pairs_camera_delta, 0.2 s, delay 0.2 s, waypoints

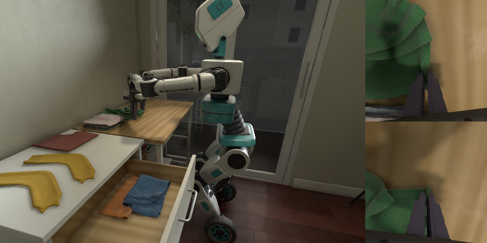R -305 -93 1369, -14 92 36, 96 21 -18, 4. L -322 -27 1187, -13 92 36, 96 21 -18, 7. Base. Camera 1163, 3 -94 -34

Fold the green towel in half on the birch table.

R: position x=+2 y=-1 z=+2 rotation rx=-0.2 ry=+0.2 rz=-0.5 grip=-3 | L: rotation rx=-0.3 ry=+0.2 rz=-0.1 grip=+1
